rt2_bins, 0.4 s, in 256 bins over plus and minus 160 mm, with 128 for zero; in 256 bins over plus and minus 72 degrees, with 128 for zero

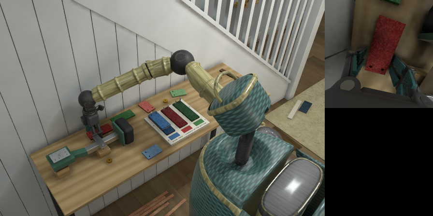R 840 66 18, 0 0 -100, -98 20 0, 72. Camera -238 686 1289, 51 -53 -68, -72 -69 1

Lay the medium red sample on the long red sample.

0 128 128 128 128 128 128 182
